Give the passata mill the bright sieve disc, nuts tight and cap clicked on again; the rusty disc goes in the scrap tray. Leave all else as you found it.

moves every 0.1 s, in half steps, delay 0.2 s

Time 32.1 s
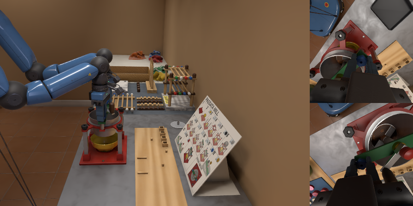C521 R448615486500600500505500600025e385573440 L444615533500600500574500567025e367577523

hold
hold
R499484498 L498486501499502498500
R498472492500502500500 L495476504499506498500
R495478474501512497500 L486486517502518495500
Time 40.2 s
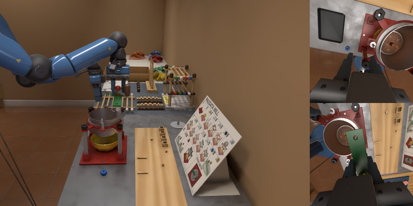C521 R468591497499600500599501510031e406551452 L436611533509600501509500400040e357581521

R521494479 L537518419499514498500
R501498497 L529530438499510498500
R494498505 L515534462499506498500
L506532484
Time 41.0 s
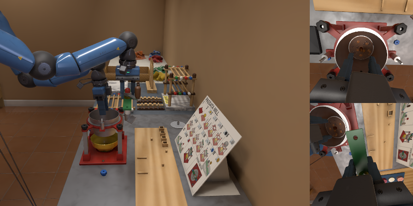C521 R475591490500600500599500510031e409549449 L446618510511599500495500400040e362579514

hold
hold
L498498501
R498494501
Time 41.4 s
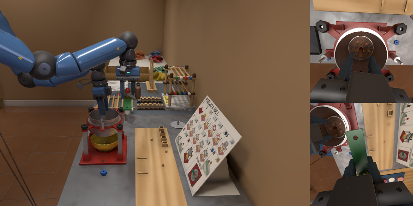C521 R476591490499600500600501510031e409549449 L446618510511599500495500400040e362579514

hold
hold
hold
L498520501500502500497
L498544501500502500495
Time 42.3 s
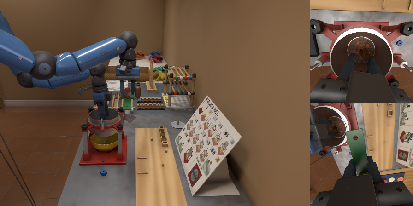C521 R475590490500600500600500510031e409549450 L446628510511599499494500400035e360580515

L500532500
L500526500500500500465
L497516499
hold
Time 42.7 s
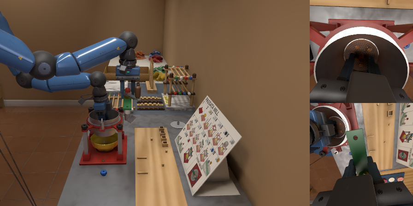C521 R476590490500600500600500510031e409549450 L446638510510599499494500400035e360580515

hold
hold
hold
L500496500
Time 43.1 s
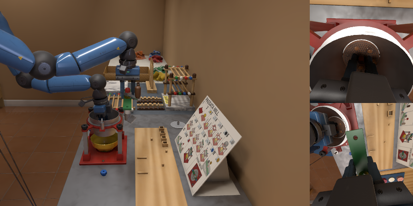C521 R476590490499600500599501510031e409549450 L446639510510599499494500400013e360580515

L500482500
L500464500
L498442501
L497422499
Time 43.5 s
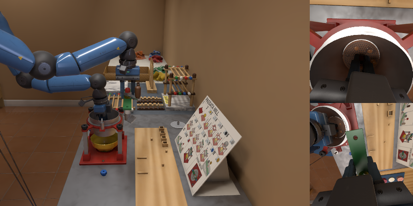C521 R476590490499600500599501510031e409549450 L446635510510599499494500400013e360580515

R497496499499500498500 L499414498
L499416503
L500430515500496500500
L503444534498492501500
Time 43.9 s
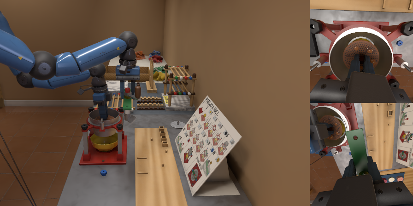C521 R475590490500600500600500510031e408549450 L446620510511599499494500400013e362579514

L505452564498486501500
L508456593500480500500
L507468609500476500500
L503484616500474500500
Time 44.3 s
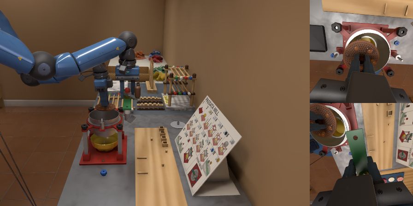C521 R475590490500600500600500510031e408549449 L447608520511599499502499400013e367577519

L500508615500474500500
L496532610500476500500
L491554599500478500500
L486572588502478499500
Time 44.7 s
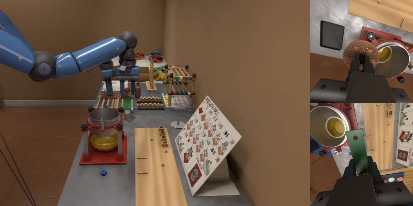C521 R475590490500600500600500510031e408549450 L448607545510599500521498402013e368575529

L481586577503480501500
L480592571502484499500
L479596565502484499500
L479598560502484499500
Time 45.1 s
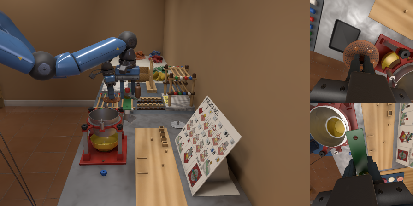C521 R475590490500600500600500510031e408549449 L445624564509600502536499407013e365576534

L481598553504486498500
L483590545504490498500
L487572530502494499500
L492550512500496500500
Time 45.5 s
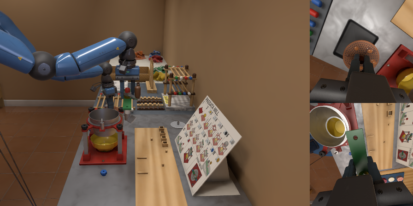C521 R475590490500600500600500510031e408549449 L440648579509600504547500412013e365575539

L497524503
hold
hold
L498498496
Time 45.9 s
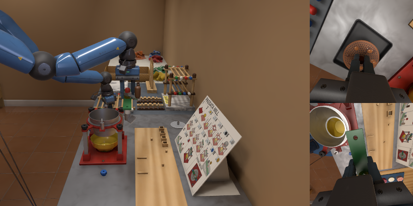C521 R475590490500600500600500510031e408549450 L439655581509600505549500413013e367573541

hold
L500512500
L503534501
L503544501
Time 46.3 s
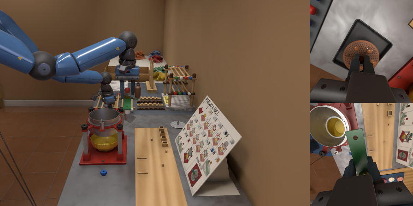C521 R475590490500600500600500510031e408549450 L439656581509600505548500413013e368573541

L501542502
L500532500502500499523
hold
hold
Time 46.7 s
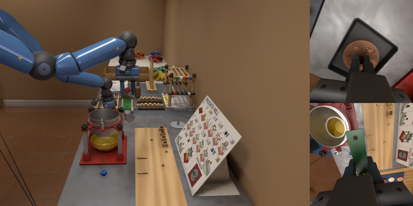C521 R476590490500600500600500510031e408549450 L440665581509600505548500413013e373568544

hold
hold
hold
L498500501
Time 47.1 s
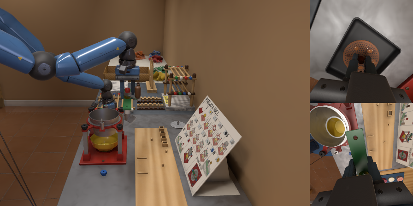C521 R475590490500600500600500510031e408549450 L440665581509599505548500413036e373568544

hold
L500488500
L500470500
L497454503
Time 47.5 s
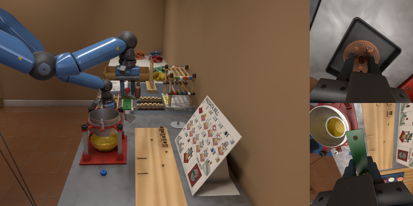C521 R475590490500600500600500510031e408549450 L440665581509599505548500413036e373569544

L493448510500498500500
L488446527500494500500
L479446554502490499500
L472446577501486497503
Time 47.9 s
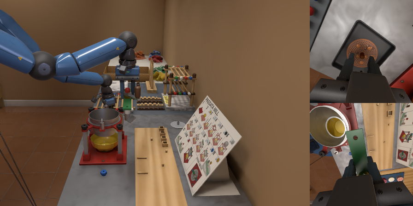C521 R475590490500600500600500510031e409549450 L439654584509599506550500414036e367573542

L465448591501484497500
R498498501498516501500 L463448596504482498504
R498496501498540501500 L463450596504482498500
R499496498499558498500 L463450596504482498500
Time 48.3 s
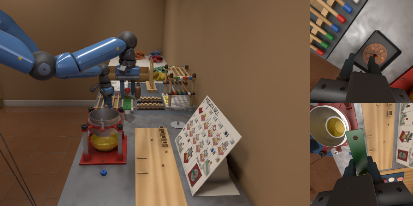C521 R475590490500600500600500508031e409549450 L433644600510599508559500419040e364572549

R499496498499566498500 L463448596504482498500
R499496498500570500500 L463448596503482497503
R498496501500570500500 L464450598503484497500
R498498501500568500500 L463450596504484498500
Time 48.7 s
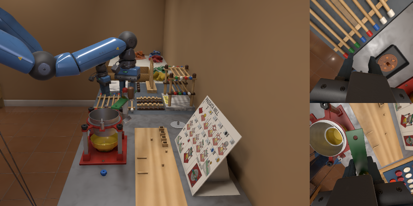C521 R475590490500600500593500464031e409549450 L425633621510599511569501428043e363567559

R497498499498568501500 L463448596503482497500
R499496498498570501500 L466454588503482497500
R499496498500570500500 L472460577503484497500
R499496498500566500500 L479472554504488498500
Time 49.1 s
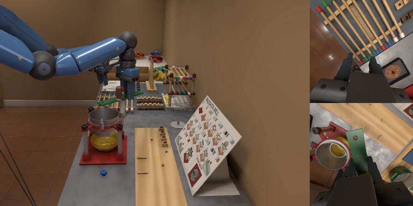C521 R475590490500600500562500422031e409549450 L417622643511598514578500438043e363558571

R499496498500562500500 L488486526504492498500
R497496499500546500500 L496496506502496499500
R497498499500520500500 L500498500
hold
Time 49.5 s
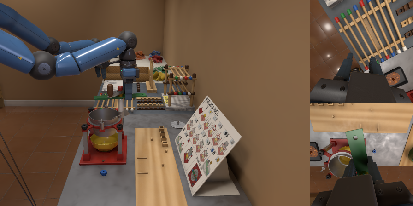C521 R475590490500600500518500402031e408549449 L413617653511598517583500444043e362554576

R500496500499500503500
hold
hold
hold
